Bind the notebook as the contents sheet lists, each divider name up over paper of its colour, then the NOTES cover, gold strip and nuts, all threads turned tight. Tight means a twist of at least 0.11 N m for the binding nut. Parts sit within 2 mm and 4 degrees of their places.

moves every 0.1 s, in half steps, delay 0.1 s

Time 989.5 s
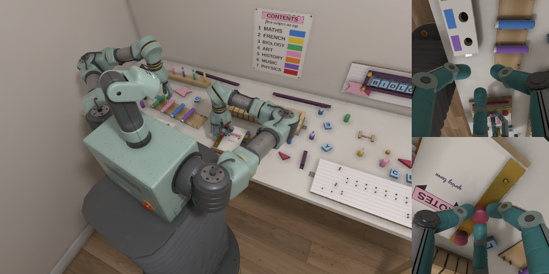C551 R496737443500600500417500556017t500483646i515508647m486508647e549681397 L435701473500600500509500600029t500523647i519489647m480489647e368660478

Rt500504499m507495497
R500498497500528500500t500503499i494498498m506496497
hold
hold
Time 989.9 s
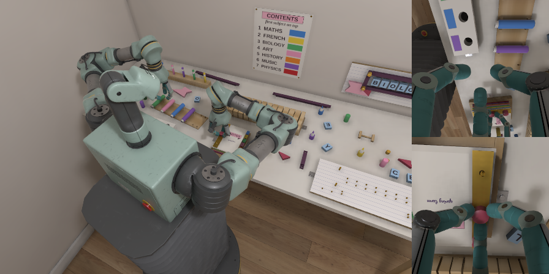C551 R497737443500600500444500583018t500483646i515509647m486508647e549684396 L435701473500600500509500600029t500523647i519489647m480489647e368660478

hold
R499494496500494500500t500503499i495498498m504497498
R499494496500482500500t500501499i498499499m501499499
R500494497500444500500t500499500i501500500m499500500
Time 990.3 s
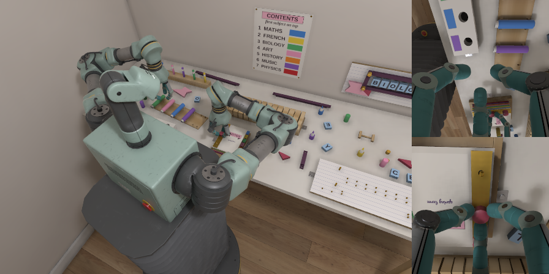C551 R496737443500600500442500581018t500483646i515509647m485508647e549683396 L435701473500600500509500600029t500523647i519489647m480489647e368660478

R500494497500404500500t500498500i502501500m499501500
R500494497500372500500t500497500i503502500m498502500
R500496497501356501500t500496500i504502500m497502500
R500498497500350500500t500497500m497502500
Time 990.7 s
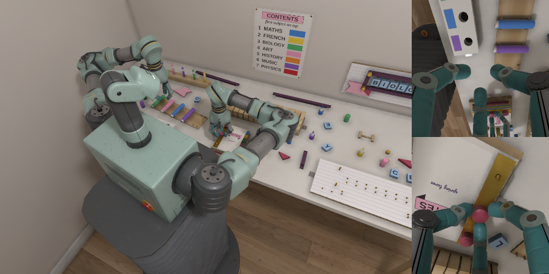C551 R496736443500600500408500538025t500479646i518511647m483510647e550677398 L435701473500600500509500600029t500523647i519489647m480489647e367660478

R503498497500348500500
R503496497500346500500
R500496497499346501500
R500496497499346501500
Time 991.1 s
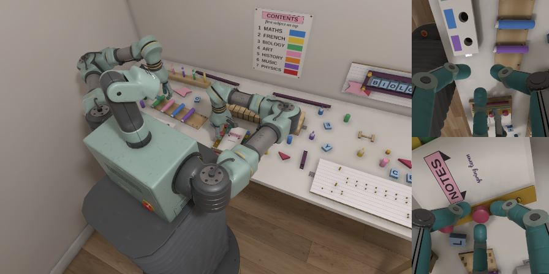C551 R496736443500600500408500460029t500478646i520512647m481511647e551670399 L435701473500600500509500600029t500523647i519489647m480489647e367660478

R500498497500346500500
R500498497500346500500
R500498497500346500500e497464506
R500496497500346500500
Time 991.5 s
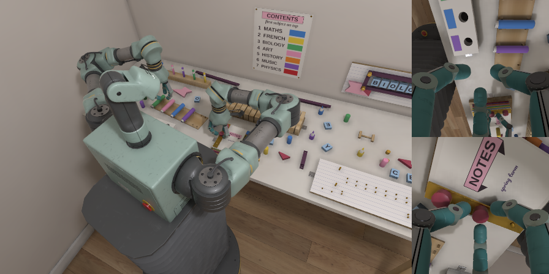C551 R496737443500600500466500406029t500478646i520512647m481511647e550663400 L435701473500600500509500600029t500523647i519489647m480489647e367660478

R501496499499346501500
R503496497500346500500
R500496497499346501500
R500498497501346501500
